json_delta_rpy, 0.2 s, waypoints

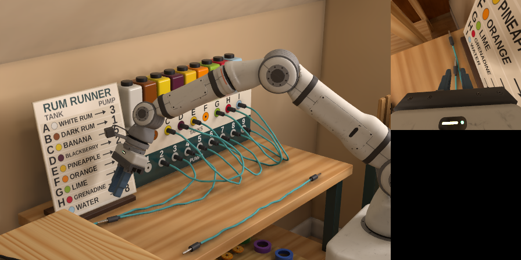R 702 377 91, 18 45 -87, 93 -38 0, 23. Base. Camera -349 1429 799, 56 -76 -34, -80 -59 -1

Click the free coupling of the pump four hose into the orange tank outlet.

{"arm": {"position": {"x": -1.0, "y": 9.3, "z": -28.1}, "rotation": {"roll": 0.4, "pitch": 0.3, "yaw": 2.5}}, "base": {"forward": 0.1, "left": 0.0, "turn_left": 0.0}}
